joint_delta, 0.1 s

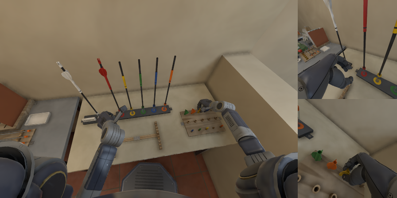R joints 63 43 -79 57 59 -38 -24, 556 -372 56, 0 0 -100, 98 19 0, 7, tips 15 33 125, 24 56 126, 7 55 126, -10 40 66, -21 39 59. L joints -1 -20 -19 125 -47 -74 90, 386 213 217, 45 -10 -89, -42 -90 -11, 22, tips 16 -28 125, 24 -66 125, 7 -65 126, -10 -40 66, -21 -39 60. Torso joints 638. Base. Camera 106 2 790, 59 2 -81, 4 -100 0

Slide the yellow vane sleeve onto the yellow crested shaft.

R500500500500500500500493t500508497i500499499m499495498r500500499l500500500 L500500500500500500500501t500500500i500499500m499499500r500500500l501500499 B500500500
